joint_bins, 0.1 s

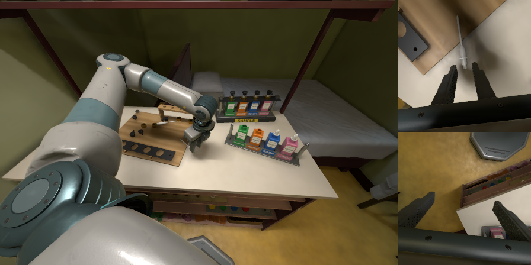R joints 117 58 -92 127 -65 98 -109, 438 -284 258, 0 0 -100, 0 100 0, 128. L joints 101 52 -110 134 -98 89 159, 454 293 52, 5 22 -97, 97 -23 0, 33. Torso joints 685. Base. Head 34 44. Camera 123 45 554, 59 40 -70, 56 -83 0

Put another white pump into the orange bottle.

128 128 128 128 128 128 128 255 124 129 127 127 124 126 127 65 128 128 128 128 128 128
